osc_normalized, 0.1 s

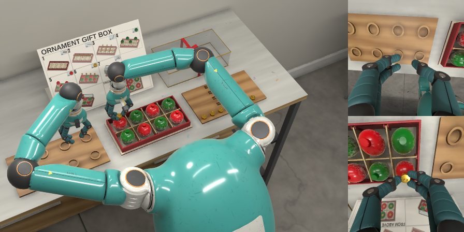R 486 110 92, 0 2 -100, 0 100 2, 11, tips 0 -18 145, 12 11 146, -12 9 146. L 430 301 132, 1 4 -100, 0 -100 -4, 23, tips 0 21 145, 12 -19 146, -12 -19 147. Base. Camera -585 524 1543, 53 -33 -79, -47 -88 5

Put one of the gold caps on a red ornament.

[0.000, 0.000, -0.017, 0.000, 0.000, 0.000, 1.00, 0.000, 0.000, 0.000, 0.000, 0.000, 0.000, 0.000, 0.000, 0.000, 0.000, 0.000, 0.000, 0.000, 0.000, 0.000, 0.64, 0.000, 0.000, 0.000, 0.000, 0.000, 0.000, 0.000, 0.000, 0.000, 0.000, 0.000, 0.000]
